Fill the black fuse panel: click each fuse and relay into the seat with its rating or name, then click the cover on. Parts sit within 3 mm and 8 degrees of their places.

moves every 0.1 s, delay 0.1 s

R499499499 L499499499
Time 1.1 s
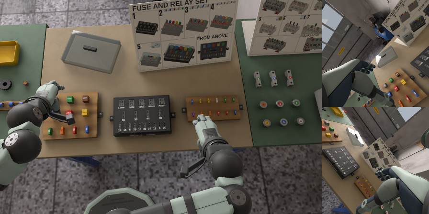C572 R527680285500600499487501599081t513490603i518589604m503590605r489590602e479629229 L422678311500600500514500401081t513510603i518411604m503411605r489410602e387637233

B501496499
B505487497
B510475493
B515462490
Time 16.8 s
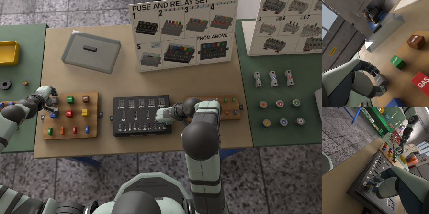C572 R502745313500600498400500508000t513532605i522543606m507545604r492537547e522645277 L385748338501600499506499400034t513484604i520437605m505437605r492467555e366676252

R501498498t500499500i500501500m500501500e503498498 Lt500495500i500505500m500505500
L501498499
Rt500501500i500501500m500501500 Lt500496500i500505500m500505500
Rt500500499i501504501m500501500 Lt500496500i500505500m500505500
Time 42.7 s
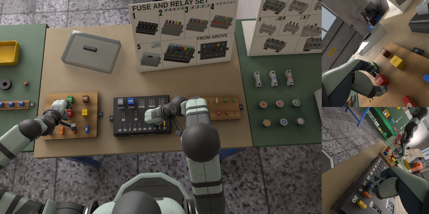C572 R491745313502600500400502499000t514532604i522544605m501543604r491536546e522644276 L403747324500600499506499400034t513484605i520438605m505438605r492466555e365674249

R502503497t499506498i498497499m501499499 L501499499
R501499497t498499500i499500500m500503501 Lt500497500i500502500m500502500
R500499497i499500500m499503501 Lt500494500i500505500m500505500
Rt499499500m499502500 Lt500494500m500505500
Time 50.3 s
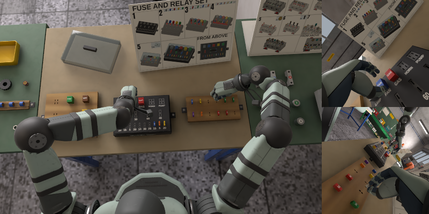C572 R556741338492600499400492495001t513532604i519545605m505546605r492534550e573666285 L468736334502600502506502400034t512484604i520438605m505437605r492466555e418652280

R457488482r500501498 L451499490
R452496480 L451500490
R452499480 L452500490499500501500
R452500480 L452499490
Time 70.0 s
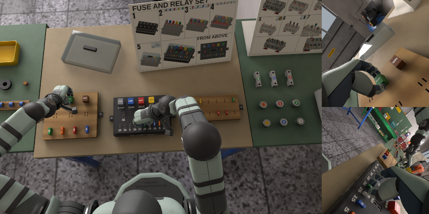C572 R482744312501600499400501495010t513527604i520550605m509550604r492536547e522644276 L402748339501600499505499400023t513479604i520444605m506443605r492466555e373669260

R502492499i500503500m499503500r500499504 L501495499
R504485499t499494501m498502501r500498505 L501489499i499507498m499506498r500500498
R513480501500500501500r500499505 L502480499r500500498
R525480502t500500501m498500500r500499504 L504472499r500500498
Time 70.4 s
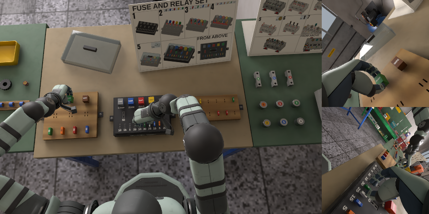C572 R482740312501600499400501495018t512522605i520553605m507553605r492534551e523643274 L402745339501600499505499400022t513478604i520444605m505443605r492466552e373668259

R539486505500500501500t500504500m498500500r500500503 L514466499
R550494507500500502500 L525465498r500500498
R555498508r500500501 L540475498e521482511
R556499508500500501500 L551487498e527484519
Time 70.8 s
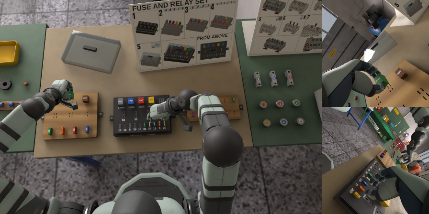C572 R499736315499600499400499495016t512525605i520553605m505553605r492534555e533640273 L408732339501600499506499400021t513478604i520444605m505443605r492466549e376661258

R555499508500500501500 L556496498r500499499e533485524
R555500508 L558499497e538485525
R554500507500500501500 L558500497e540488524
R555499507500500502500 L557499497r500499499e543489523
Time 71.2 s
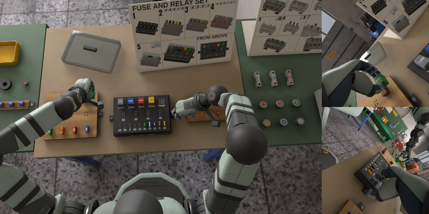C572 R522736318497600499400497495015t512525605i520553605m505553605r492534555e547642274 L432730339500600499506499400021t513478604i520444605m505443605r492465548e389655266

R554499507 L557499497e545492522
R554499507500500501500 L557499497
R553499508 L556500497
R552500508500501501500 L556500498
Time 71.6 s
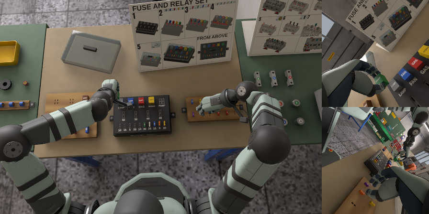C572 R546736321494600499400494495015t512525605i520553605m505553605r492534555e561647274 L456730338500600499506499400021t513478604i520444605m505443605r492464547e408650275

R548506507 L555500497
R543513505500500501500 L555500497
R529518503 L555500497
R515520502500500501500 L552502498e548511505
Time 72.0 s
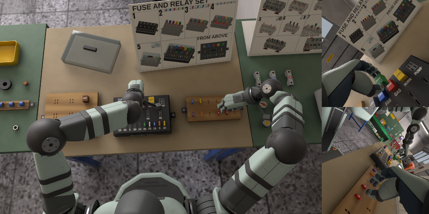C572 R565740324493600499400492495015t512525605i520553605m505553605r492534555e575656275 L480730338500600499506499400021t513478604i520444605m505443605r492464547e429650279

R504513501 L541507498e539514505
L530513498e531515505
L517515498e521513506
L507514498
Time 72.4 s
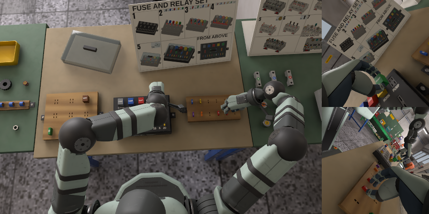C572 R568744325492600498400492496015t512525605i520553605m505553605r492534555e579662277 L497734337500600499506499400021t513478604i520444605m505443605r492464547e446655281

L501509499501500500500
hold
hold
R499499498
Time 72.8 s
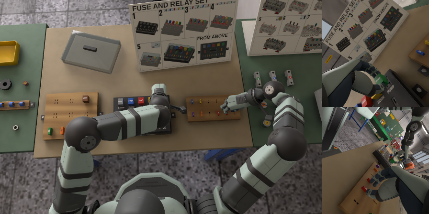C572 R568744325492600498400492496015t512525605i520553605m505553605r492534555e579661277 L498738337500600500506500400021t513478604i520444605m505443605r492464547e449657282

hold
hold
R498499499
R497499498 L497499499
R497499498
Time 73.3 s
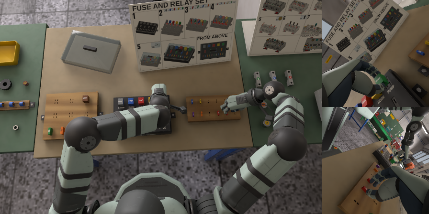C572 R568744325492600499400492496015t512525605i520553605m505553605r492534555e579661277 L498737337500600500506500400021t513478604i520444605m505443605r492464547e449657282

hold
hold
hold
R499501499 L499502498501498499500t501486496i499509497m500506498
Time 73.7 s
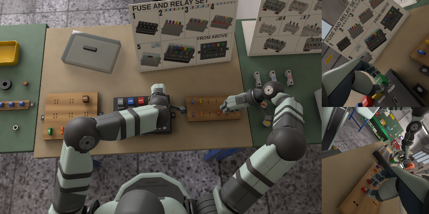C572 R567744325492600499400492496015t512525605i520553605m505553605r492534555e578661277 L498737337500600500506500400021t513478604i520444605m505443605r492464547e448657282

R498504500 L499504498502497497500t502479493i499512496m500510496
R498505500 L500506498t502478493i499513496
R498505500 L499507499t502477492m500510496r500499500
R499505499 L499508498
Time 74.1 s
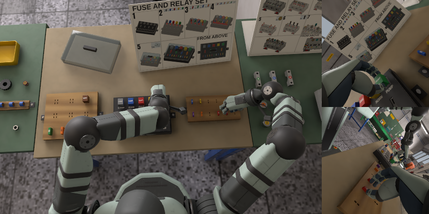C572 R567746325492600498400492496015t512525605i520553605m505553605r492534555e578662277 L498739337502600502508502400021t512478604i520445605m505444604r492464547e448658283

R499506499500499500500 L499509497
R499506499 L499510497
R499506500 L499511497
R499505500 L499512497
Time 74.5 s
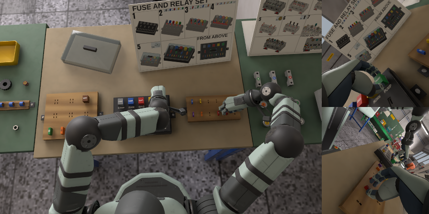C572 R567749325492600498400492495015t512525605i520553605m505553605r492534555e578663279 L498741337503600503509503400020t513477604i520445605m506444604r492463547e448659283

R499505500 L499512497
L499511497
R499501499
hold
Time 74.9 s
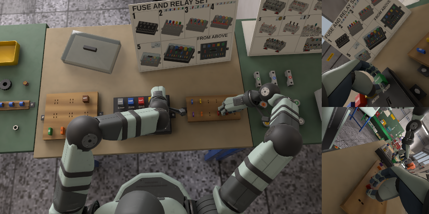C572 R567751325492600498400492495015t512525605i520553605m505553605r492534555e578665280 L498742337503600503509503400020t513477604i521444605m506444604r492463547e449659284

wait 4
R500499500
hold
hold
hold
R499500500 L499503498t501489497i499506499m499505499
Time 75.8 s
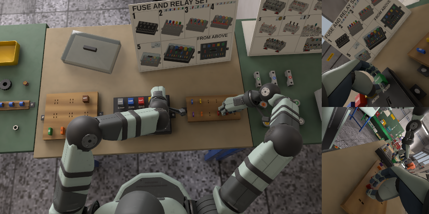C572 R567751325492600498400492495015t512525605i520553605m505553605r492534555e578665280 L498742337503600503509503400020t513477604i521444605m506444604r492463547e449659284

Rt500503500i500499500m500499500 L499498498t499500500i500501500m500501500
R499500499t500506500i500495500m500496500 L499498499t500501500i500499500m500499500
hold
Rt500506500i500495500m500495500 Lt500500499i500499500
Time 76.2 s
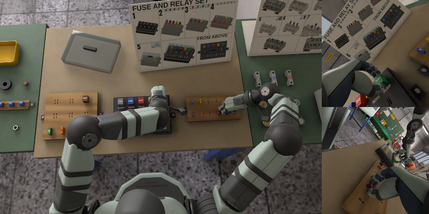C572 R567751326492600498400492495009t512529605i520550605m505551605r492534555e578665280 L498742337502600502508501400024t512479604i521443606m506442605r492463547e449659283

Rt500506500i500495500m500495500 Li500499500m500499500
Rt500506500i500495500m500495500 Lt500503500i500497500m500497500
Rt500502499i500498500m500499500 Li500497499m500496499
Rt501507497i499498498m500498498 Lm500498500
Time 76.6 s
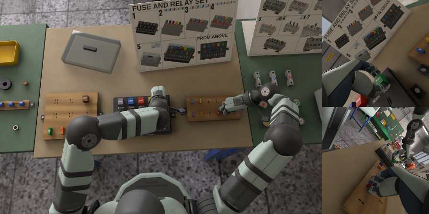C572 R567751325492600498400492495002t512532606i520546606m505547606r492534555e578665280 L498742337502600502508502400027t512480604i521441606m506440605r492463547e448659283

Rt501511496i499496498m500497498r500500497 Lt500502500i500499500r500501504
Lt500501501r500502505
R499498499 L499498499500501500500t500499501i499501501r500502508
R499495498m500496498r500500498 L499492499500503500500t500496501i499504500m500503501
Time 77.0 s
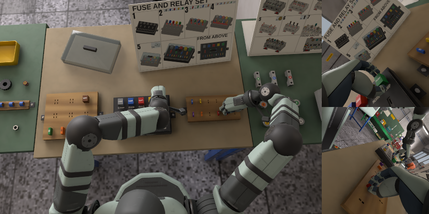C572 R567751325492600498400492495001t512533605i521547606m505548605r492534553e578665280 L498742337502600502508501400031t512482604i521439605m506439605r492465551e448659283

R498490498t501509497r500500498 L496486498500507500500t500495500i499506500m500504501r500501503
R497482498 L485484494501512500500t500495500i500506500
R495474498i498495498r500500498 L473486490501515500500t500499500i500501500m500503500
R487468496500500499500 L465491487500517499500t500495499i500502499m499503499r500500499
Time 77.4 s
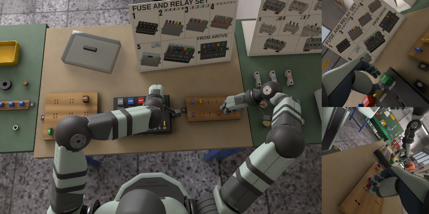C572 R567746325492600498400492495001t512533605i521547606m506548605r492534551e578662278 L494737336502600502495502400021t513477605i520445606m506442606r492466555e443655282

R476467495r500500498 L462496486500518499500t500499500i500501500m500502500r499500500
R462477493 L462499486501518500500t500498500i500502500m500501500r499500500e444501495
R453489492 L463500487501518500500t501495498i500503499m500503499r500500499
R448497491r500501499 L462500487500518500500t500501500i500499500m500501500r501500500
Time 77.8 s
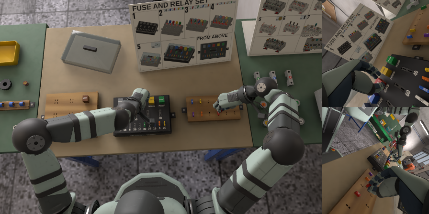C572 R555735324493600498400493495001t512533605i520546605m506547605r492534549e572653274 L479735330503600502470503405018t513475604i520446605m506444605r491466555e420652280

R447499491 L462499487500517500500t500501500i500499500
R446500490 L462499486500518500500r500500501
R446499490 L463500485500518500500
R446500490r500501499 L462499486501518500500
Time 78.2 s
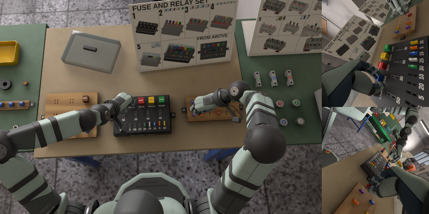C572 R533734320493600498400493495001t512533605i520546605m506547605r492535548e558646274 L463735325504600501446503416017t513475604i520446605m505445605r492466555e397655273

R447500490 L462499486501518500500
R447500490 L463500486500518500500
R447500490 L463500486500518500500
R448500491 L463500487501518501500e471521475
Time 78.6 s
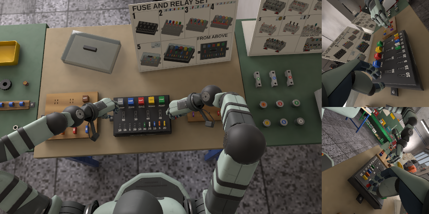C572 R510734317493600498400493495001t512533605i520546605m506547605r492536547e546642274 L448736319505600501426504433017t513476604i520446605m505445605r492466555e379662262

R448500491 L463499487501518501500
R449502491 L463499487500518501500
R451503491 L463499487500518500500
R461509493 L464500486500518500500
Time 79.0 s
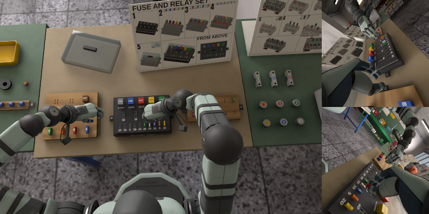C572 R488735313493600498400493495001t512533605i520546605m506547605r492536547e533641274 L432735314505600500411504454017t513476604i520446605m505445605r492466555e368670251

R471514494 L464500486501518501500
R484515497 L465502487501518501500
R494514498 L467505488500518501500
R499508499 L474511490500516501500
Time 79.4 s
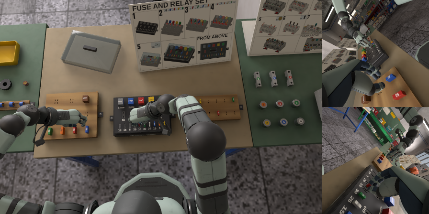C572 R477740312493600498400493495001t512533605i520546605m506547605r492536547e525644276 L416736308505600500402505479017t513476604i520446605m505445605r492466555e364674244

L483514493500513501500
L491510495
hold
hold
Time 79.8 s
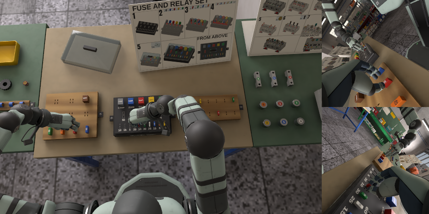C572 R476742312493600499400492495001t512533605i520546605m506547605r492536547e524645277 L409741306505600499400505494017t513476604i520446605m505445605r492466555e364673244

hold
R501500499 L501499499500501500500
R501500499
R502500499
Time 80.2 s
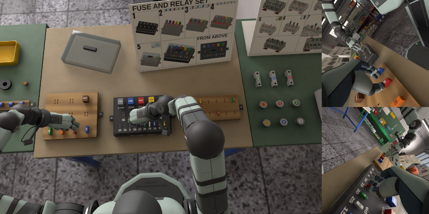C572 R476742312493600499400492495001t512533605i520546605m506547605r492536547e524645277 L409741306505600499400505494017t513476604i520446605m505445605r492466555e364673244

R503500499
hold
hold
hold
R501501499500502502500t502514495i499494498m499493497 L502502500
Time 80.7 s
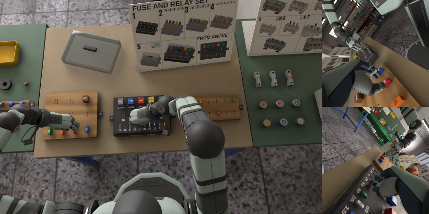C572 R477742312493600499400492495001t512533605i520546605m506547605r492536547e524645277 L409741306505600499400505494017t513476604i520446605m505445605r492466555e364673245

R502502499500504503500t503518493i499492497m499491496 L502505500
R503503499 L502506500
R502504499500501500500i498491497 L502506500501500501500
R501506499500501497500r500501500 L502506500
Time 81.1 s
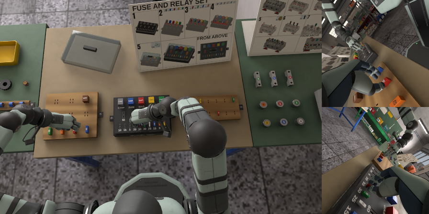C572 R477743312490599499401490498000t513534605i520546605m506547605r492536547e525645278 L410743306504600499400504494017t513476604i520446605m505445605r492466555e364674245

R501507499500500496500 L501506500
R502506499500500496500
hold
hold
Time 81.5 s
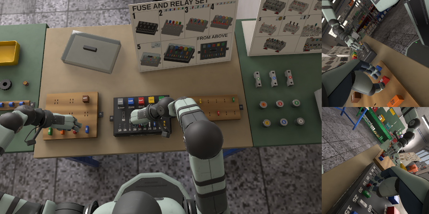C572 R477744312494600499400494499000t513534605i520546606m506547605r492537547e523645277 L410745306504600500400504494017t513476604i520446605m505445605r492466555e364674246

hold
hold
L502500499
L503500499
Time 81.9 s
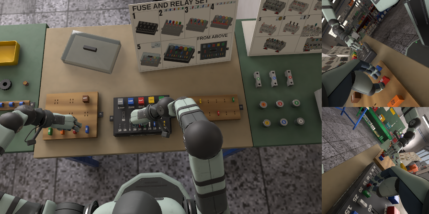C572 R477744312494600499400494499000t513534605i520546606m506547605r492537547e523645277 L410745307504600500400504494017t513476604i520446605m505445605r492466555e364674246

hold
L502499500
hold
hold
R502506499500500498500 L501502499
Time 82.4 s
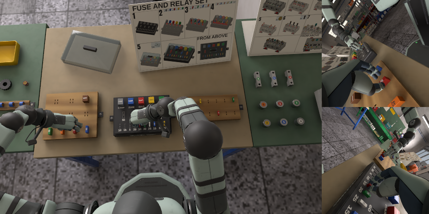C572 R477744312494600499400494499000t513534605i520546606m506547605r492537547e523645277 L410745307504600500400504494017t513476604i520446605m505445605r492466555e364674246

R502508499500500496500t503522490i498489495m499489495 L501505499
R503510498t503523489 L501506499
R504511498m498489494 L501506500
Ri497488495m498490495
